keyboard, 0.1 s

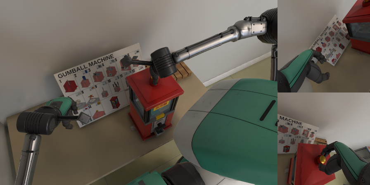R 65 567 448, 1 100 1, 10 -1 99, 29, tips 14 24 124, 24 69 125, 6 68 125, -10 43 56, -22 42 51. L -225 610 299, 0 100 1, 8 1 -100, 39, tips 14 -20 124, 24 -74 126, 7 -74 126, -10 -40 66, -21 -39 59. Base. Camera 925, 1 83 56, 100 -1 0

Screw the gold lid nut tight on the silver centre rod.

R> q12 z2 middle 0 1 0 ring 0 0 2 L> x1
